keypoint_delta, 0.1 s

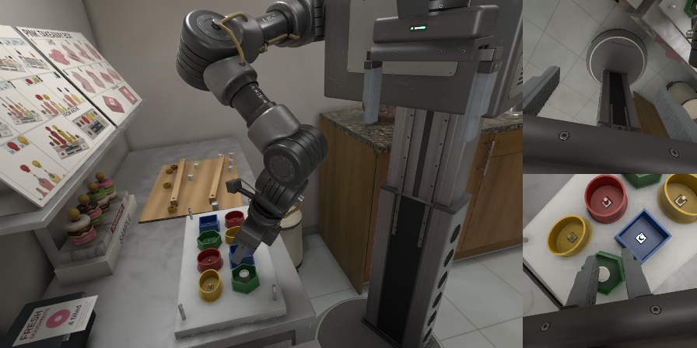R -80 417 474, -46 87 18, 37 0 93, 28. L 186 111 349, 0 100 0, -61 0 79, 110. Base. Camera 506, -4 44 90, 100 8 0

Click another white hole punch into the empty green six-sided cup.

R469495555515510497527509505 L499500501500500500500499500 B500500500
